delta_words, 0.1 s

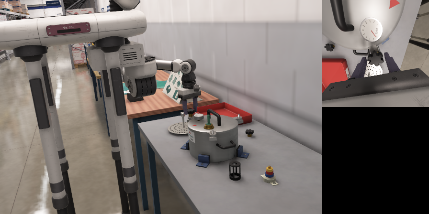R 108 475 1468, 0 100 0, -84 0 -54, 51. Base. Camera 660, -3 29 96, 100 9 0

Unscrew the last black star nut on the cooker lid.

R cw 2 B500500500
